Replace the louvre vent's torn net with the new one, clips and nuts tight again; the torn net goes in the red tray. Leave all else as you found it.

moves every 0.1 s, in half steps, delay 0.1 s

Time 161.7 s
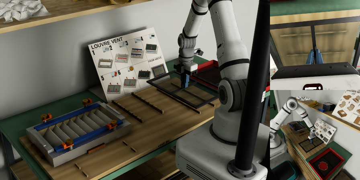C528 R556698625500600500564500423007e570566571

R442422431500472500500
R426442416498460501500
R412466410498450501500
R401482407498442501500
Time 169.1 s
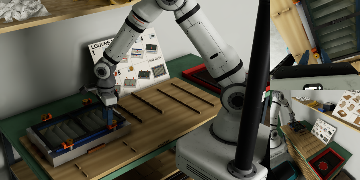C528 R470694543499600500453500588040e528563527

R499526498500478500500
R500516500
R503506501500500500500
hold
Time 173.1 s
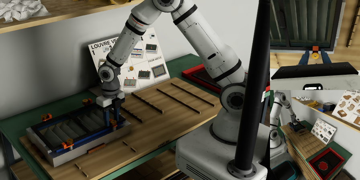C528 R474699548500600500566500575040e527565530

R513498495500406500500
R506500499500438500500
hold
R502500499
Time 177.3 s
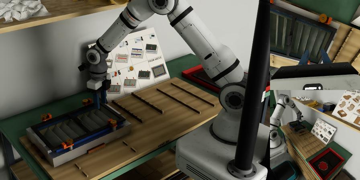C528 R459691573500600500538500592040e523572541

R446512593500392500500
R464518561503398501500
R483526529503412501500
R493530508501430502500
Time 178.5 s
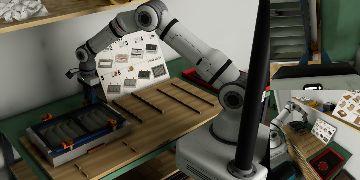C528 R446700593500600500436500577040e513589553

hold
R500500500
hold
hold
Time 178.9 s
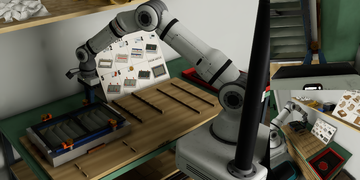C528 R446700593500600500436500577020e513589553

hold
R500498500501500497500
R502496499503502496500
R501496497502514499500
R504496494500530500500
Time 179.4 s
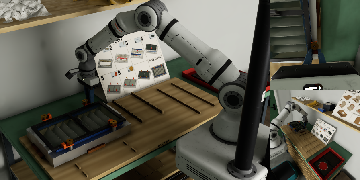C528 R446700593501600501436500577019e513589553

R505498488500556500500
R507498483499580503500
R505500479499598503500
R503502479499610503500
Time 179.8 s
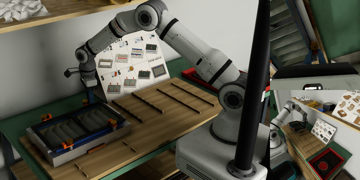C528 R447700591501600500468500595019e514588552

R497502477500616500500
R493502477500616500500
R490502480498606501500
R490502485498590501500
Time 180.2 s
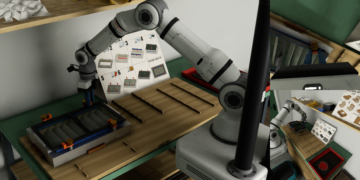C528 R447700587500600500546500589019e513586550

R494500492500554500500
R497500495500522500500
hold
R500500500
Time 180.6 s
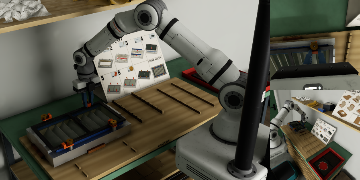C528 R445700585500600500579500562019e513587549

R500500500500498500521
hold
hold
hold
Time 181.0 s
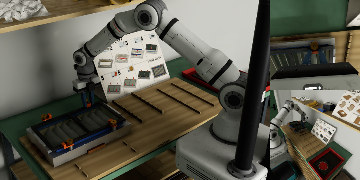C528 R445700585500600500579500562029e513587549

hold
hold
R499500503
R494498510500490500500
R488494520500476500500
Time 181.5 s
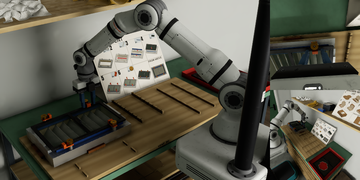C528 R445700585500600500579500562040e513587549

R482492522500450500500
R481494521500424500500
R482496514500406500500
R487498505500406500500
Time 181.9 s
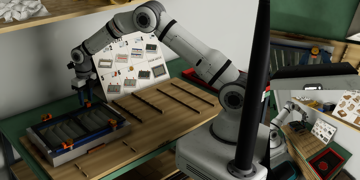C528 R442699589500600500554500584040e511590551

R493498499500438500500
hold
R500500500
hold
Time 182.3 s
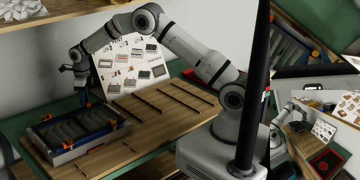C528 R440699589500600500512500599040e510591551

R500500500501500502460
hold
R500498500500500500500
hold
hold
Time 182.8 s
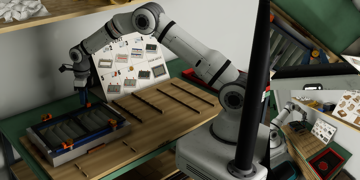C528 R440699590500600500512500599026e511591551

hold
R501500497500504500500
R500500500500524500500
R501500502500548500500
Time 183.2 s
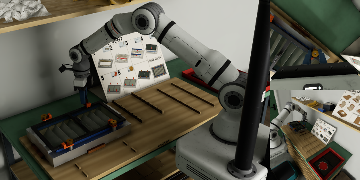C528 R440699590500600500513500599023e511591551

R501500502500578500500
R504500503500600500500
R504500503500610500500
R505500502500610500500
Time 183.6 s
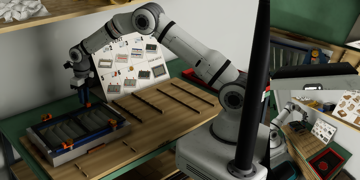C528 R441699590500600500559500581023e511591552

R504500500500606500500
R504500500501598502500
R504500500501582502500
R504500498500564500500
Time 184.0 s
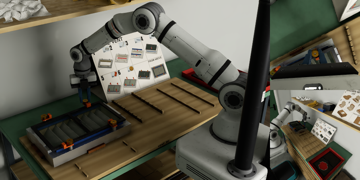C528 R441699591500600500598500520023e511591552

R502500499498538501500
hold
R501500497
R501500497500506500500
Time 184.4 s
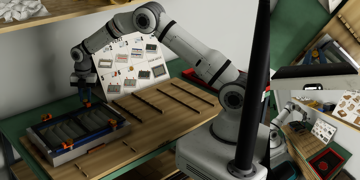C528 R442699591500600500600500492023e511591552

hold
hold
R501500497500504500517
hold
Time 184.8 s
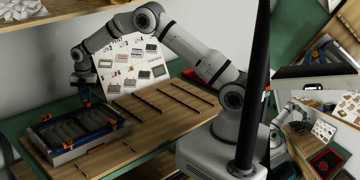C528 R442699591500600500600500491023e511591552

hold
hold
R500496500500496500500
R500484500500474500500
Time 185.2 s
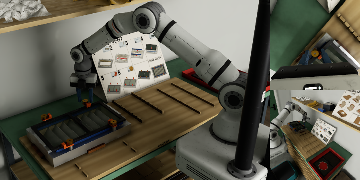C528 R442699591500600500599500490040e511591552

R497470499500448500500
R486466489500422500500
R471472474500406500500
R448484455499398498500
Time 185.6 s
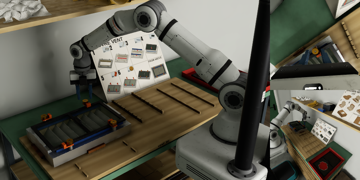C528 R441694590500600500597500523040e512589551

R426490439499394498500
R410496429500390500500
R406498425500390500500
R408502426500390500500
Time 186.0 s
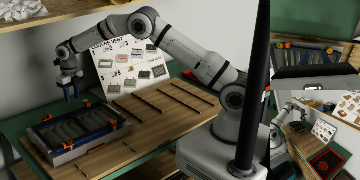C528 R427691578500600500555500583040e505594545

R415506431500392500500
R437514447500394500500
R458518465501400502500
R478526484501412502500
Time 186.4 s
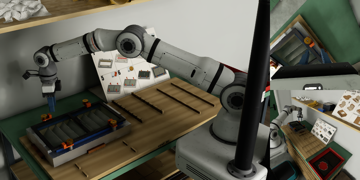C528 R410693564501600500481500598040e496609538

R493530495500430500500
R499530498500458500500
R500522500
hold
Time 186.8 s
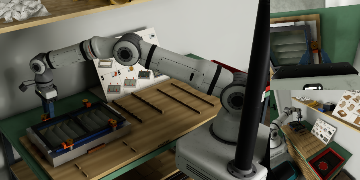C528 R407699562500600500436500577040e493614537

hold
hold
hold
hold
R500500500500500500476
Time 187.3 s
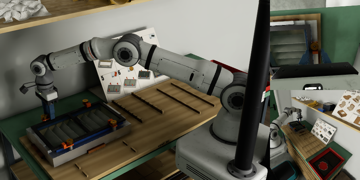C528 R407700562500600500436500576040e493615537

hold
hold
hold
hold
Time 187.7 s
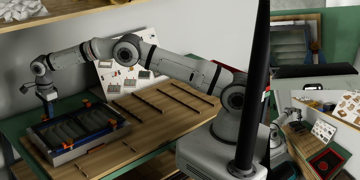C528 R407700562500600500436500576020e493615537

hold
R502498499
R502496499501500497500
R502494499501508497500
R503496496502520499500
R504496491500542500500
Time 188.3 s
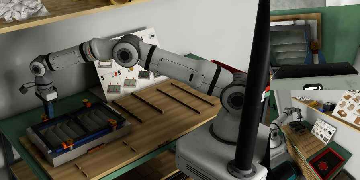C528 R407700562501600501437500578019e493615537

R506498486499568503500
R506498481499592503500
R504500478499606503500
R500500478499614503500
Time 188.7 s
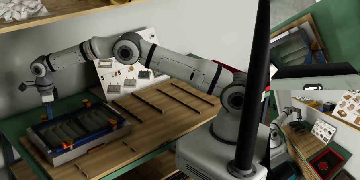C528 R408700560501600500477500597019e494612536

R495500478498616501500
R492500479498612501500
R489500483500600500500
R492500488500572500500
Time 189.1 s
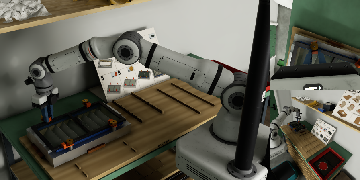C528 R407700555500600500554500584019e493612534

R495500494500536500500
R499500498
hold
hold
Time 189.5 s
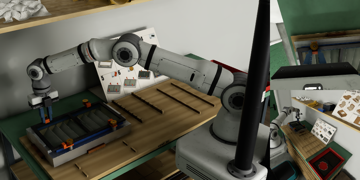C528 R406700554500600500579500562019e493613533

R500500500500500500521
hold
hold
hold
hold
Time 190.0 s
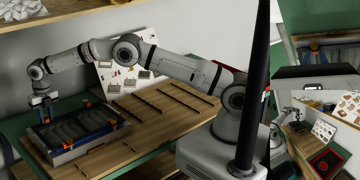C528 R406700554500600500579500562033e493613533

hold
R496498506500494500500
R491496513500486500500
R484494522500464500500
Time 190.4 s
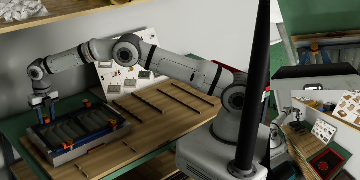C528 R406700554500600500578500563040e493613533

R480494523500436500500
R480494519500414500500
R486498507500402500500
R492500502500420500500
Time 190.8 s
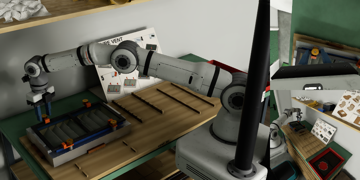C528 R402699558500600500547500588040e491622535

R496500500500458500500
hold
hold
hold
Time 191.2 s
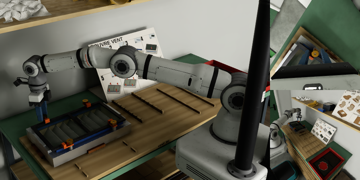C528 R401699559500600500512500599040e490625535

hold
R500498500500500500460
hold
hold
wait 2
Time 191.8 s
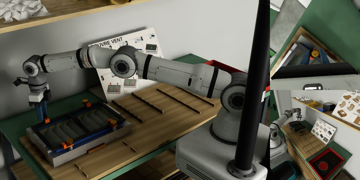C528 R401699559500600500512500599029e490625535

hold
R502500499500504500500
R500500500500524500500
R501500502500548500500
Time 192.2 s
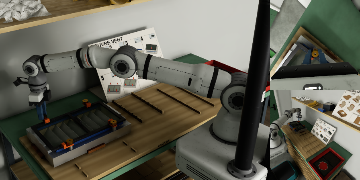C528 R401699559500600500513500599023e490625535

R502500504500578500500
R504500503500598500500
R505500504501610502500
R506500504501612502500
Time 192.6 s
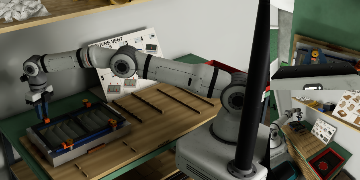C528 R401699559500600500559500581023e490625536

R505500502500606500500
R507500501498598501500
R505500502498582501500
R504500500500564500500
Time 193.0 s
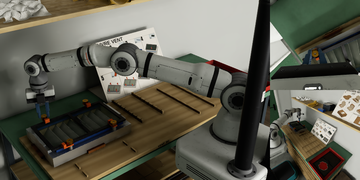C528 R402699560500600500598500519023e491622536

R504500500500538500500
hold
hold
R502500499500504500517
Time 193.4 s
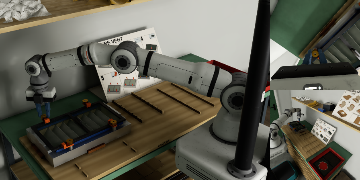C528 R403699560500600500600500492023e491621536

hold
hold
hold
R500496500500498500500
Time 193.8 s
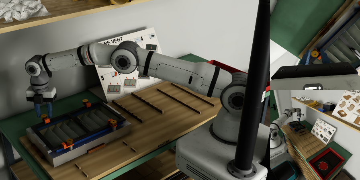C528 R403699560500600500600500490040e491621536

R500484500500474500500
R503470496500448500500
R512466480500422500500
R526472458501406497500
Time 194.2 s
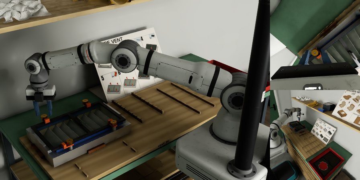C528 R403696560500600500600500508040e492619536

R544480424502398499500
R563488394500392500500
R578492375499390498500
R581498369501390497500
